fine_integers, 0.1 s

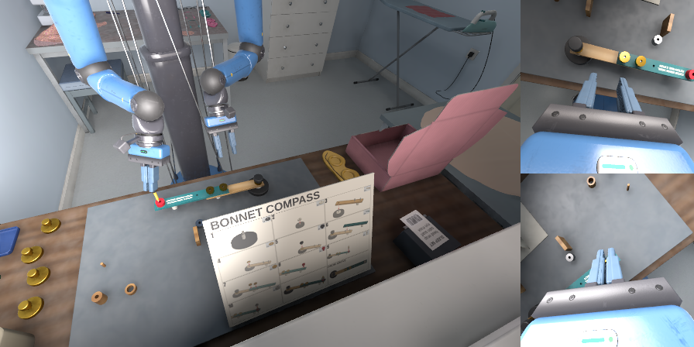R 350 -234 151, 37 -33 -86, -67 -74 0, 6. L 321 23 143, 49 -9 -87, -17 -98 0, 38. Base. Camera 855 -206 689, -54 38 -75, 53 85 4
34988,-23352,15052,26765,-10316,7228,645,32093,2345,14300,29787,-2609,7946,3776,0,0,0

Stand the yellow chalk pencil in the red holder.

34989,-23355,14931,26772,-10318,7220,373,32094,2336,14301,29788,-2609,7944,3776,-6,-2,-1
